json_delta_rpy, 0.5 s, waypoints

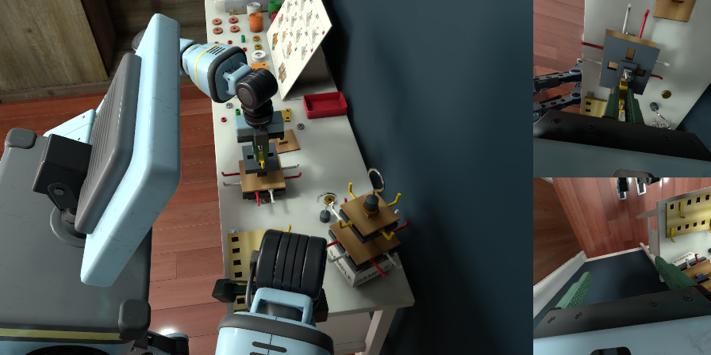R 388 -189 1182, 0 0 -100, 0 100 0, 110. L 402 355 1009, 0 0 -100, 100 1 0, 11. Base. Camera 342 -451 1837, 6 66 -75, 99 -13 -3

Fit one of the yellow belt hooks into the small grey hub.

{"right": {"position": {"x": 0.1, "y": 0.0, "z": -0.1}}, "left": {"position": {"x": 0.1, "y": -0.1, "z": -7.7}, "rotation": {"roll": 0.0, "pitch": 0.0, "yaw": 0.1}, "grip": 0.00}, "base": {"forward": -0.4, "left": 0.1, "turn_left": 0.0}}
